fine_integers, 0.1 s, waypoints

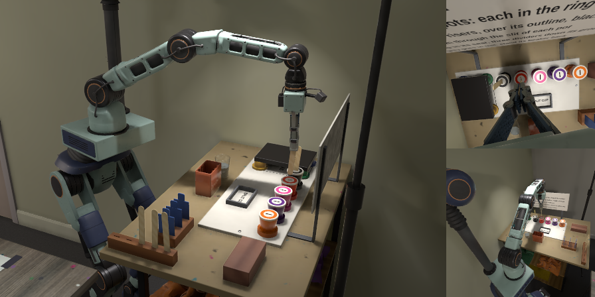R 669 239 203, 6 2 -100, 42 -91 0, 1. Base. Camera 1317 -922 775, -57 71 -41, 77 64 2
66912,23883,20259,-30554,-6783,-1012,65,0,0,0

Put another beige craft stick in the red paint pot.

66912,23883,19359,-30528,-6780,-1060,0,19,4,0
